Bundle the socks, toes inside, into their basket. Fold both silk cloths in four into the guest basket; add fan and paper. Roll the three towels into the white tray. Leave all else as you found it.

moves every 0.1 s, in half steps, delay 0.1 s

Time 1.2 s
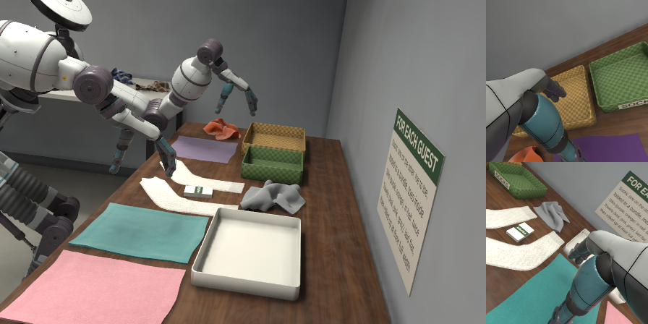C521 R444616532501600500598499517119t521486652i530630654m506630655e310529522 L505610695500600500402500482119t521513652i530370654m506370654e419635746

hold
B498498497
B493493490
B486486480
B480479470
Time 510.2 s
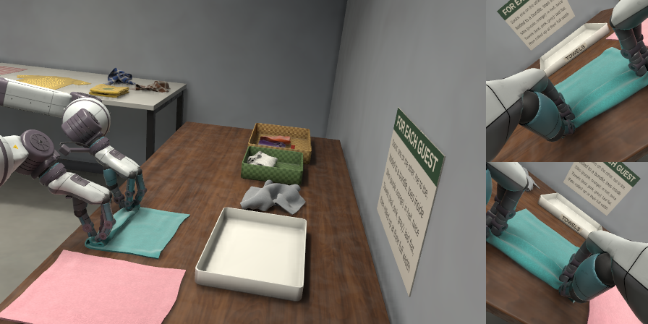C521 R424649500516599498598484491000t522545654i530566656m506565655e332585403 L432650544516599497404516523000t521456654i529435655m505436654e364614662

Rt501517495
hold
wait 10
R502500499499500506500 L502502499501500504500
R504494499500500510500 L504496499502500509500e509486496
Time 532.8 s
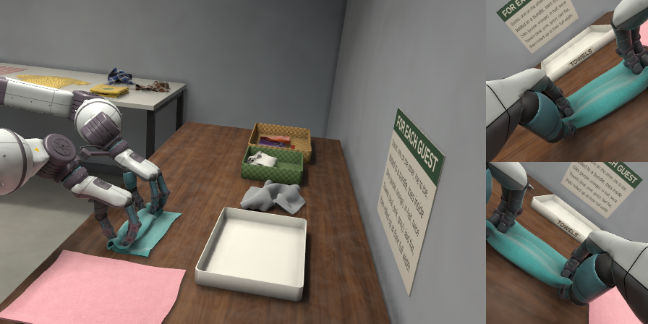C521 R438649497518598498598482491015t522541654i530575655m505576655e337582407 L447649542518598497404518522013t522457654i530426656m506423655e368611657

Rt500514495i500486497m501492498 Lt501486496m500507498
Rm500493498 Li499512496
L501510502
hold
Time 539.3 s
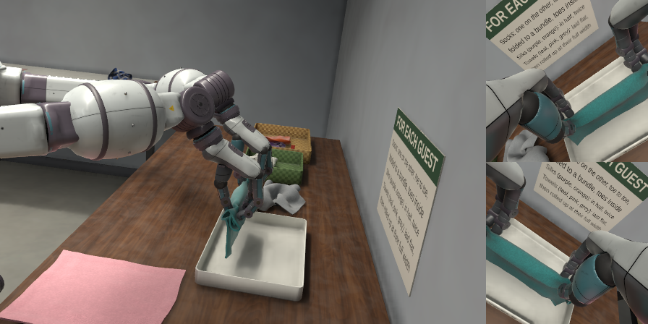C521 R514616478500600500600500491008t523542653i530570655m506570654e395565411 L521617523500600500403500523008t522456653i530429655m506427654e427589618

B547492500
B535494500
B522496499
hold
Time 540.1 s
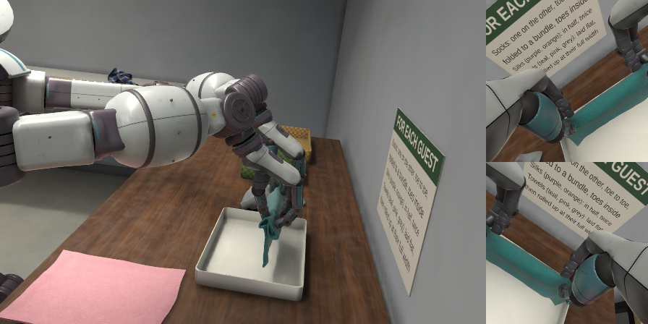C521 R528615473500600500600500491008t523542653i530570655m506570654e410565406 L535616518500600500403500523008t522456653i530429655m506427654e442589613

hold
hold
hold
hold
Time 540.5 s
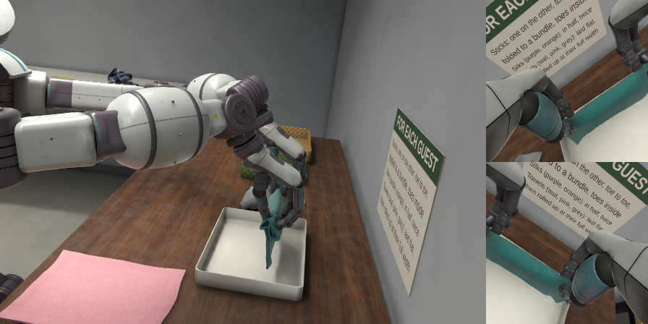C521 R529616473500600500600500491008t523542653i530570655m506570654e410565406 L536616518500600500403500523008t522456653i530429655m506427654e442589613

hold
hold
hold
hold
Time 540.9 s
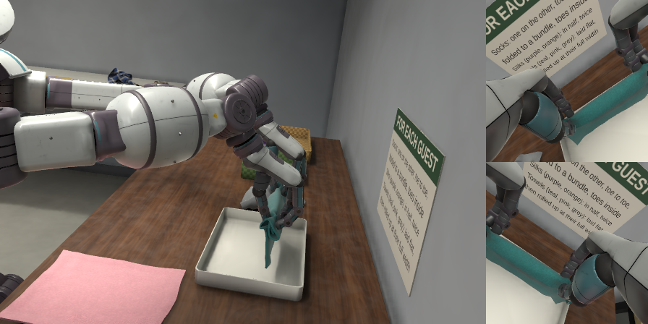C521 R529616473500600500600500491008t523542653i530570655m506570654e410565406 L536617518500600500403500523008t522456653i530429655m506427654e442589613

R513502500 L514502499
R528506501 L530506500
R540512502 L540510500
R541512501 L541512501
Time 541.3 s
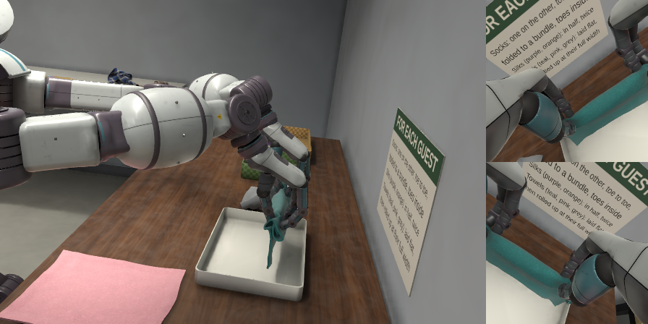C521 R534617473500600500600500491008t523542653i530570655m506570654e412566409 L541617518500600500403500523008t522456653i530429655m506427654e443589610

R538510501 L538510501
R534508499 L534508502
R524514499 L524514499
R513520500e509504511 L513520497
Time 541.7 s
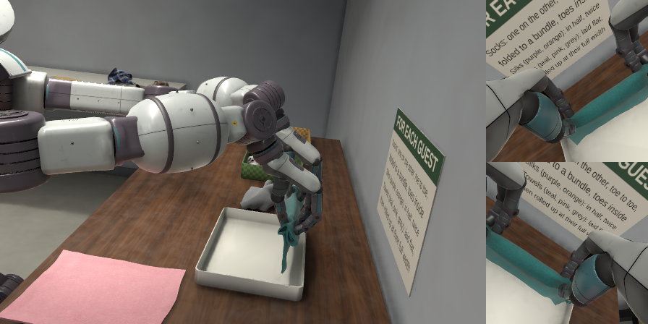C521 R541619473500600501600500491008t523542653i530570655m506570654e416569415 L548620518499600500403499523008t522456653i530429655m506427654e444590605

R506526498 L507526500
R503522498499500498500 L503524500
R496522501 L494524502500500497500
R485520504500500497500 L487520503499500496500
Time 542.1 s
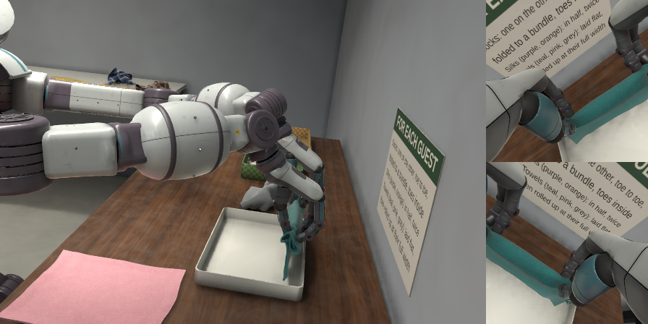C521 R541624473500600500600500491008t523542653i530570655m506570654e416570415 L549625518500600500403500523008t522456653i530429655m506427654e444593605

R478520504499500496500 L481518505499500496500e493510528
R478518501499500496500 L478518501499500496500e492506529
R480518503499500496500 L478518501e491510524
R481520502 L481518505499500498500
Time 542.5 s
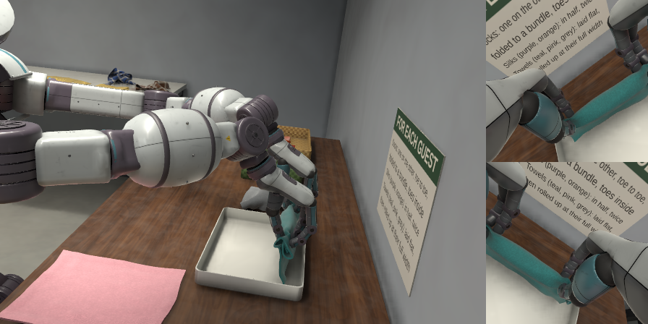C521 R537628474503600499599497491008t523542653i530570655m506570654e414572411 L545628518504600500403504523008t522456653i530429655m506427654e443595610

R480520503500500497500 L481520505499500498500
R480520503500500497500 L480520503499500496500
R480518503499500496500 L480518503499500496500
R480518503e488500484 L480520503
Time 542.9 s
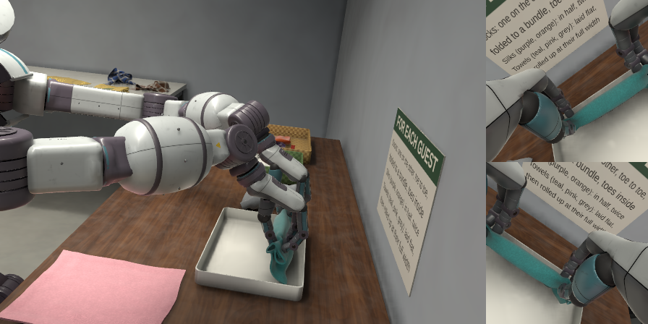C521 R533632474506600499599494490008t523543653i530570655m506570654e412574407 L541632519506600499403506523008t522456653i530429655m506427654e441598615

R482518503 L481518505
R482514503 L482516503
R482516503 L482516503
R481514502 L481516502
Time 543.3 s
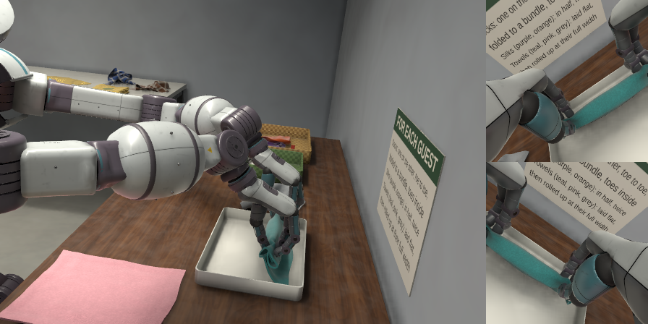C521 R530635475506600499599493491008t523543653i530570655m506570654e410574405 L537635520506600499403507523008t522456653i530429655m506427654e440600617

R481516502 L481514502
R481516502 L482514503
R482516503 L482514503
R482514503 L484514505
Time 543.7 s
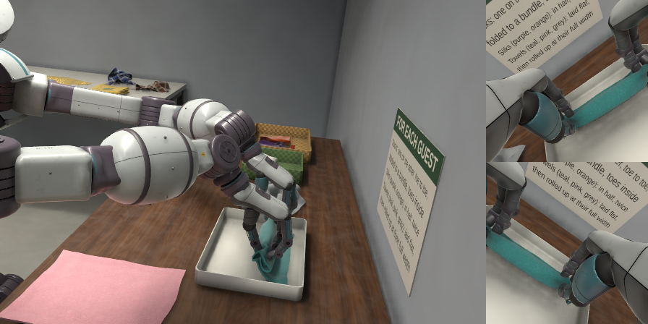C521 R526638475506600499599494490008t523543653i530570655m506570654e409576403 L533639520506600499403507523008t522456653i530429655m506427654e438602620

hold
R496502501 L496504501
hold
hold
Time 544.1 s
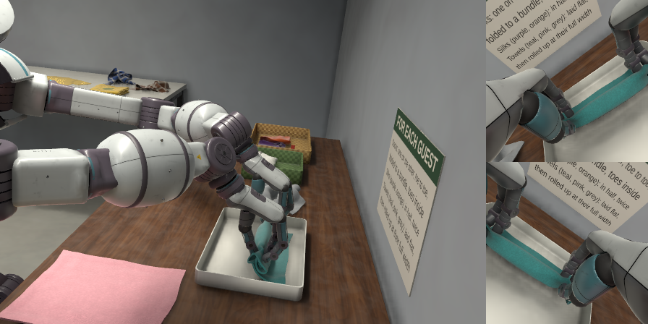C521 R525639476506600499599494490008t523543653i530570655m506570654e408576402 L532640521506600499403506523008t522456653i530429655m506427654e438603621

hold
hold
hold
R500498500
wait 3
R509502498502500506500 L509500498501500504500
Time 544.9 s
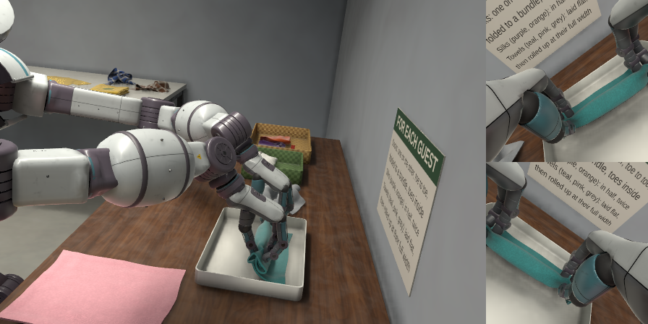C521 R525639476506600499599494490008t523543653i530570655m506570654e408576402 L532640521506600499403506523008t522456653i530429655m506427654e438603621

R516502498504500512500 L516500498501500512500
R522502496505500516500e515492523 L522502496501502517500
R520502497505500516500 L523502497499500518500
R522500496504500515500 L522502499499500516500e516482468
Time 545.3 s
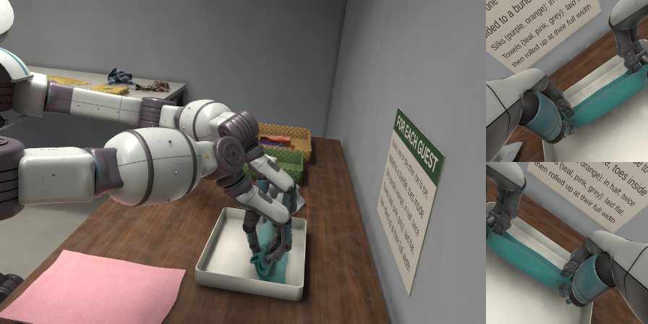C521 R527640475499600501600501491007t523542653i530570655m506570654e410576405 L534640520499600499403499523008t522456653i530429655m506427654e439602617

R520504497504500515500 L519502498501500514500
R520506497501500514500 L520504497503500513500
R520506497501500514500 L521506494503500513500m500503499
R518508497503500510500 L518508497501500512500
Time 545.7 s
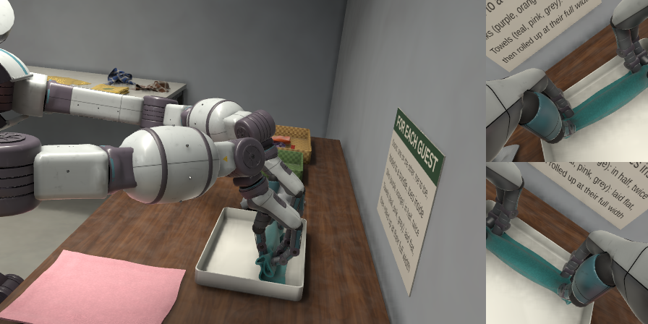C521 R531641475487599504599513491007t523542653i530570655m506570654e416577413 L538641520487599500404487523007t522456653i530429655m506427654e443599608

R515510496503500508500 L514512499500500510500
R513512497502500506500 L513512497499500506500
R512512499502500506500 L512510499499500506500
R507510500 L507508500
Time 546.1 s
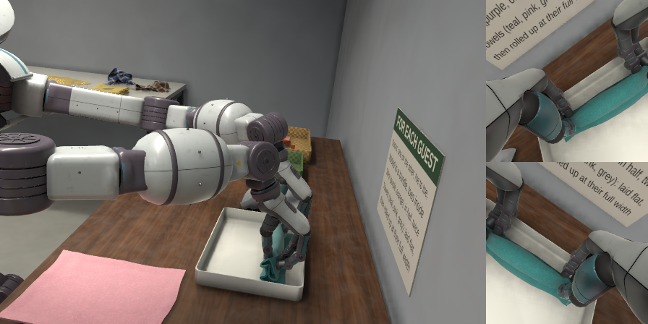C521 R534642474482598506598519491007t523542653i530570655m506570654e417578416 L541643519481598500405481523007t522456653i530429655m506427654e444598604

hold
hold
hold
hold
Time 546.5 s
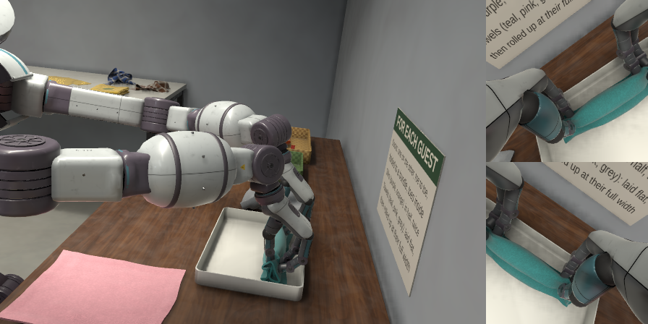C521 R534643474480598506598520491007t523542653i530570655m506570654e418579418 L542644519479598500405480523007t522456653i530429655m506428654e444599602

hold
hold
R500498500499500496500 L500500500501500494500
R500496500497500490500t499509498i499495498m500500499e491490484 L500498500500500490500t500491497i500506497m500500499
R498496501496500485500t499499499i500504499m500507500 L498496501499500486500t500501499i500497499m500495500
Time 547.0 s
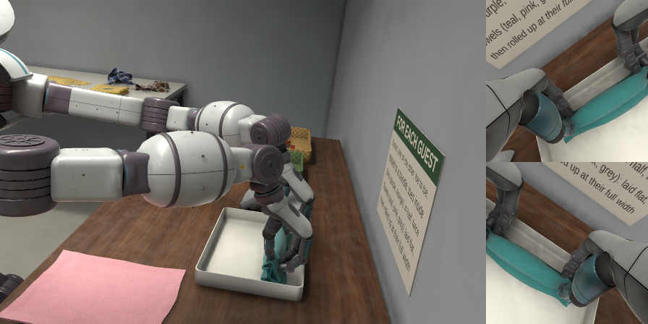C521 R535643474482598506598518491007t523542653i530570655m506570654e417578416 L542644519481598500404482523007t522456653i530429655m506428654e444599604

R498496501496500485500t498493500i500511500m500512501 L498496501501500484500t499509500i500490500m500491501
R498500501496500485500t498491500i500511500m500511501 L498498501499500483500t499511500i500490500m500491501
R500498500497500482500t499491501i500510500m500508501 L502498499498500484500t500510500i499491500
R500498500497500482500t500496500i500504500m500502500 L503498500497500482500t500505500i500496500m500498500
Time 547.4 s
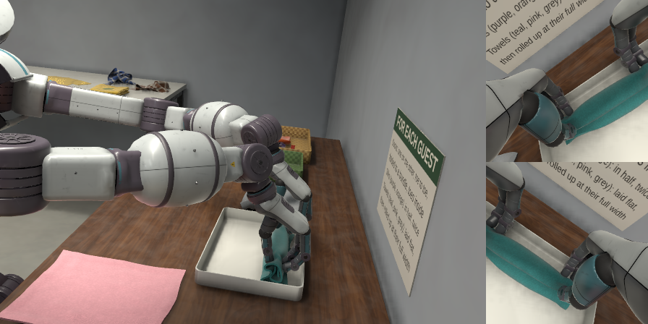C521 R535643474493600503599507490025t521535653i530581655m506582654e415578412 L542643519493600500403493523025t521465653i530420655m505418655e442601609

R500498500497500482500t500499500i500501500 L502498499497500482500t500501500i500499500
R502498499497500482500t500501500i500499500 L500500500497500482500t500499500e491506527
R503500500499500483500e491496484 L501500502497500482500i500501500
R504498502498500484500 L503498500498500484500
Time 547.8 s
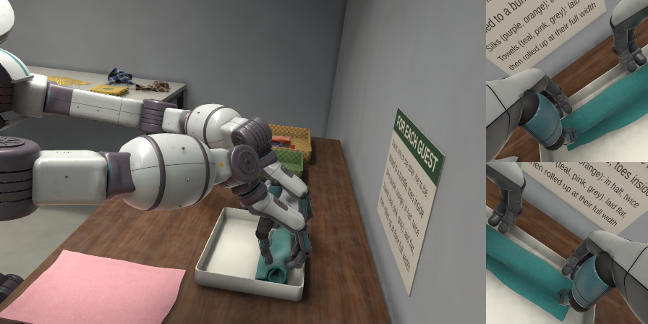C521 R536642474506600500599494490029t521533653i530583655m506583654e413577408 L543643519505600498403505523029t521467653i530417655m505417655e440602615

R503498500496500485500 L503498498498500484500
R504498499496500485500 L506498498499500486500
R506500498496500485500 L506498501499500486500
R507498500496500485500 L504500499499500486500
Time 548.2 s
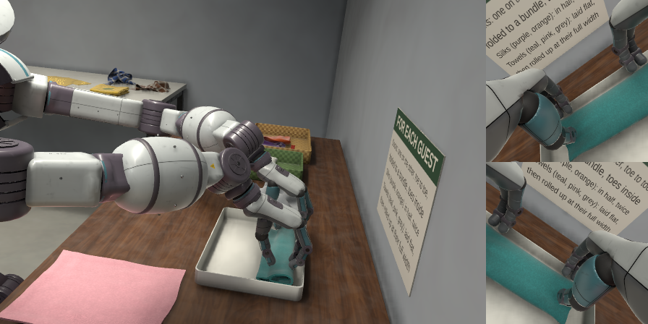C521 R537642474515599498598485491029t521534653i530583655m506583654e411578407 L544642519515599497404515523029t521467653i530418655m505417655e439604617

R506498501497500487500 L504500499499500486500
R503498500498500491500
L502498499499500496500
hold
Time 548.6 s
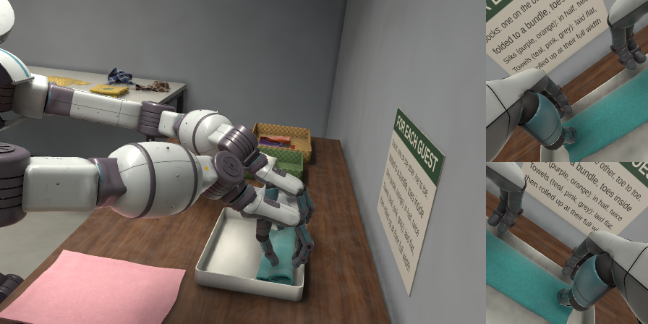C521 R538641474524597496597476491029t521534653i530583655m506583654e411579405 L545642518523597496406524523029t521467653i530418655m505417655e438606619

R500502500 L500500500
hold
hold
R498488501500500503500 L498490501501500502500
R496478501 L497478500501500504500
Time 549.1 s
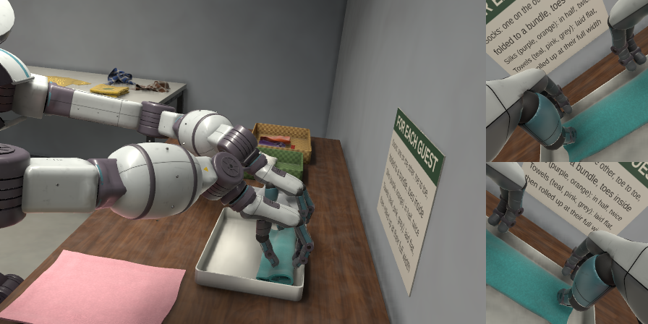C521 R538641474524597496597476491029t521534653i530583655m506583654e411579405 L545642518524597496406524523029t521467653i530418655m505417655e438606619

R496470501501500504500 L497470500501500504500
R493474500502500506500e497476500 L493472500502500506500
R486472501502500509500 L484474502502500509500
R475472504500500510500 L475470504500500510500
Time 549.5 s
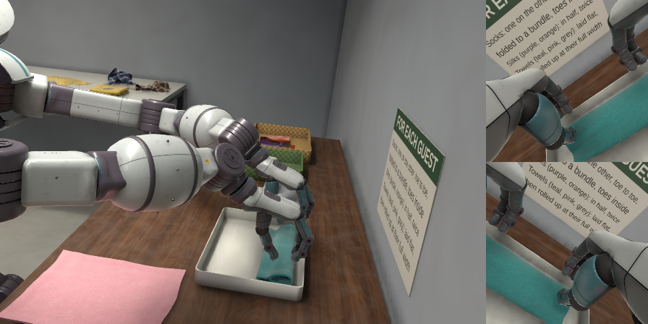C521 R537636474520598497597480491029t521534653i530583655m506583654e410574405 L544637518520598497405521523029t521467653i530418655m505417655e439602618

R468472504501500512500 L469472506501500512500
R469470506501500512500 L469470506501500512500e503476508
R470470503501500512500 L468472504503500513500e502474509
R469476506501500512500 L471474505503500510500
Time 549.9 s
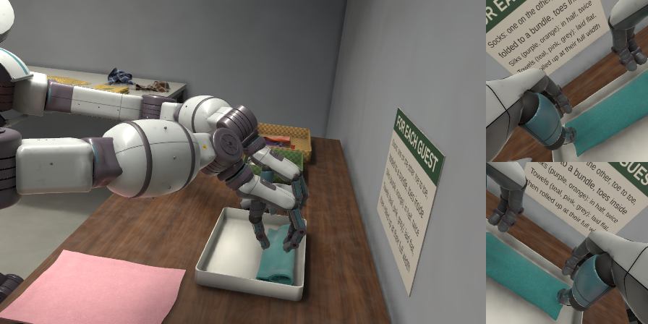C521 R531631475514599498599486491029t521534653i530583655m506583654e409572404 L539631519514599497404514523029t521467653i530418655m505417655e439599620

R481482505 L481482502500500507500
R494492502501500504500 L491494502501500504500
hold
L502502499
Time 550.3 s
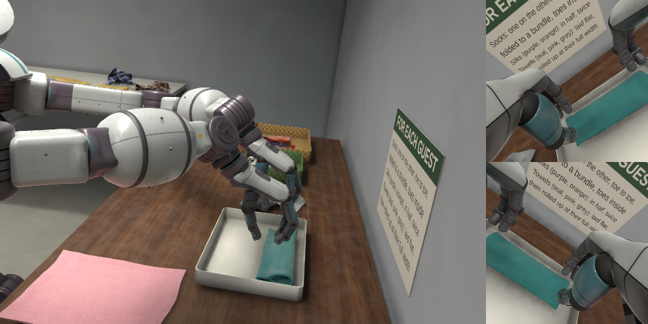C521 R527627476509600498599491491029t521534653i530583655m506583654e408569403 L534628520509600498403509523029t521467653i530418655m505417655e439597621

hold
hold
hold
L500498500
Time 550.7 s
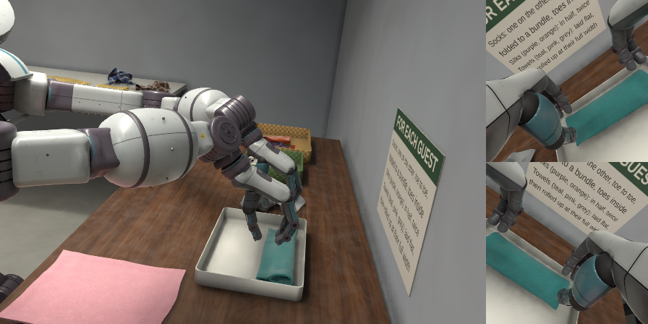C521 R527627475508600499599492491029t521534653i530583655m506583654e408569403 L534628520508600499403509523029t521467653i530418655m505417655e439597620

hold
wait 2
R493502470t500504500i500496500m500497500e484500479 L493502468499500498500t500497500i500504500m500504500
R485504438500500497500t500504499i500497499m500499499e467502457 L485504438t500498500i500502500m500502500
R482504418t501514497i500491498m500496499e456502446 L481506416500500497500t501489497i500508498m500505498
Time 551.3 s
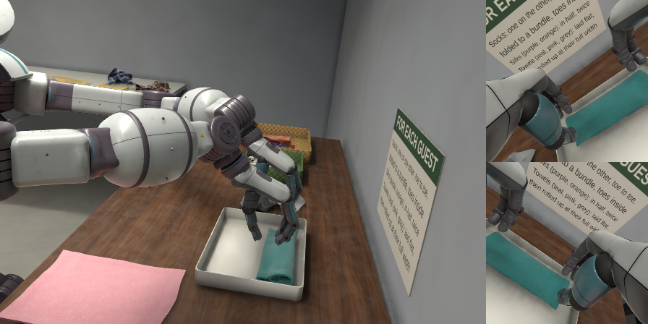C521 R527627474508600498599492491028t521534653i530582655m506582654e408569402 L534628519509600498403509523028t521466653i530418655m505418655e439597619

R482506418502500496500t500502500i500498500m500498500e454504447 L481504416t500499500i500502500m500502500
R483504422t500505499i500497500m500498500 L482504421499500496500t500497499i500503499m500502499
R483506425500500497500t501512497i500492498m500495499 L484504424t501491498i500507498m501504499
R484504424t500498500i500501500m500501500 L483506422498500497500t500502501i500499500m501500500e513502445
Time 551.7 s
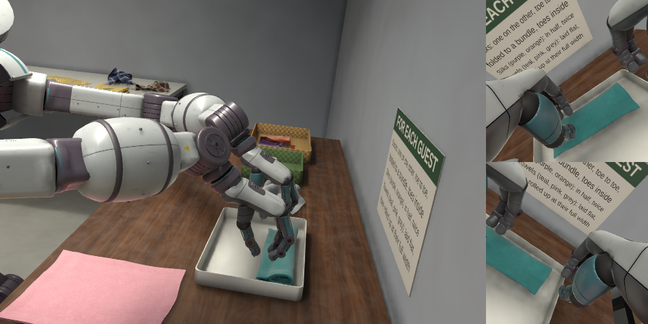C521 R523628456511599499599489491015t522542652i530576654m506579654e396571389 L530629500511599498403511523018t522461652i530424654m506422654e443598606

R484506419500500497500t499493502m500500501 L482506421t500499500i500501500m500501500e512500443
R484504419500500497500 L483506422500500497500t500493498i500504499m500503499e510500444
R484504427500500497500i500503501e458502464 L484504427499500496500t499503501i500497501m500499501e509502446
R490502454 L489502453m500498501
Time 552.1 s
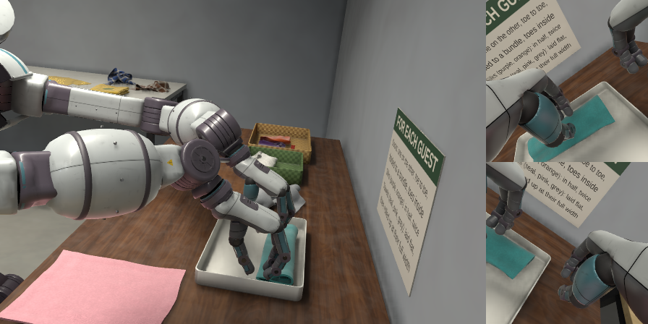C521 R519630440513599499599487491019t521538653i530577654m506578655e387573381 L526630484513599497403513523008t522455651i530428653m506425653e446598594

R497500482 L497500482
hold
hold
hold
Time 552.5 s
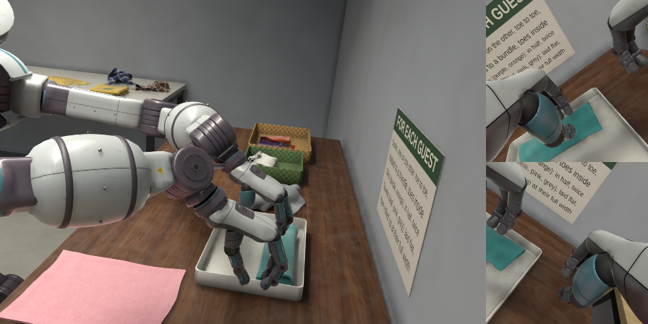C521 R518630436514599499599486491020t521538654i530578655m506578655e386572380 L526630480514599497404514523019t521462653i530422654m506422654e446598592

hold
R499500498
R499500498
hold
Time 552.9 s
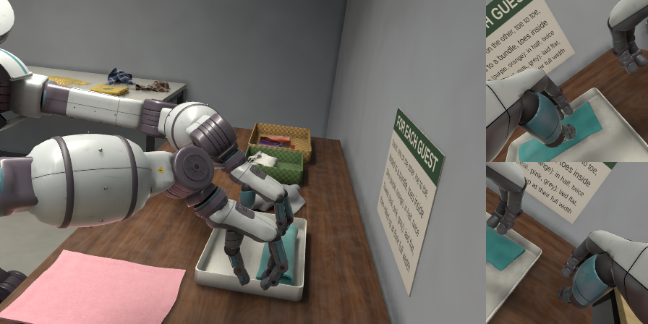C521 R518630436514599499599486490020t521538654i530578655m506578655e386572380 L526630480514599497404514523019t521462653i530422654m506422655e446598592

hold
hold
B499500500
B494498500
B483494500
